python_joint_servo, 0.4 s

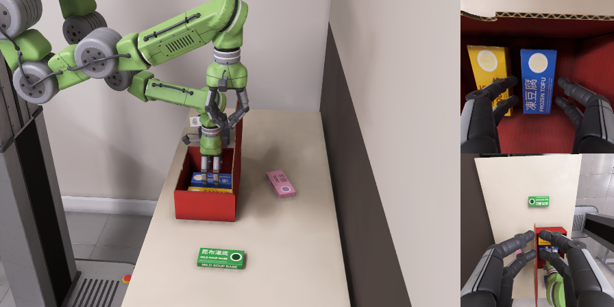R joints 3 16 86 14 114 155 -69, 577 -223 385, 0 0 -100, -100 1 0, 6, tips 18 -11 146, 18 11 146, -18 10 146, -18 -8 146. L joints -21 7 28 54 34 -108 -35, 505 40 54, 0 1 -100, 0 100 1, 65, tips 18 41 146, 18 -40 146, -18 -41 146, -18 40 146. Torso joints 825. Base. Camera 674 -1271 929, -7 85 -52, 100 9 0
right.servo_j([0.050, 0.276, 1.501, 0.240, 1.989, 2.704, -1.196])
right.gripper.move(0.006)
right.move_thumb(0.018, -0.011, 0.146)
right.move_index(0.018, 0.011, 0.146)
right.move_middle(-0.018, 0.010, 0.146)
right.move_ring(-0.018, -0.008, 0.146)
left.servo_j([-0.360, 0.115, 0.497, 0.943, 0.595, -1.882, -0.609])
left.gripper.move(0.065)
left.move_thumb(0.018, 0.041, 0.146)
left.move_index(0.018, -0.040, 0.146)
left.move_middle(-0.018, -0.041, 0.146)
left.move_ring(-0.018, 0.040, 0.146)
torso.move(0.825)
base.move(0.000, 0.000, 0.000)

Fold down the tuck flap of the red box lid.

right.servo_j([-0.162, 0.335, 1.399, 0.294, 1.958, 2.739, -1.017])
right.gripper.move(0.003)
right.move_thumb(0.018, -0.010, 0.147)
right.move_index(0.018, 0.010, 0.147)
right.move_middle(-0.018, 0.010, 0.147)
right.move_ring(-0.018, -0.010, 0.147)
left.servo_j([-0.286, -0.042, 0.746, 1.084, 0.798, -2.241, -0.644])
left.move_ring(-0.018, 0.041, 0.146)
